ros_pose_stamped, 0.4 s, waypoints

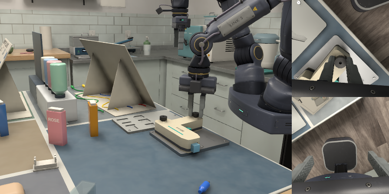R 444 -42 1102, 0 0 -100, 0 -100 0, 110. L 437 314 913, 0 0 -100, -91 41 0, 23. Base. Camera 652 1169 1195, -6 -96 -26, -100 5 2
right_pose: {position: {x: 0.4443, y: -0.0421, z: 1.1017}, orientation: {x: 1.000, y: 0.000, z: -0.001, w: 0.001}}
right_gripper: {position: 0.1100}
left_pose: {position: {x: 0.4372, y: 0.3137, z: 0.9132}, orientation: {x: 0.544, y: -0.839, z: 0.001, w: 0.001}}
left_gripper: {position: 0.0226}
base: {forward: 0.0000, left: 0.0000, turn_left: 0.000}

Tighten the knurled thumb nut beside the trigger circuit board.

right_pose: {position: {x: 0.4442, y: -0.0423, z: 1.1017}, orientation: {x: 1.000, y: 0.000, z: -0.001, w: 0.001}}
left_pose: {position: {x: 0.4376, y: 0.3131, z: 0.9133}, orientation: {x: 0.300, y: -0.954, z: 0.000, w: -0.004}}
left_gripper: {position: 0.0376}
base: {forward: 0.0000, left: -0.0001, turn_left: 0.000}
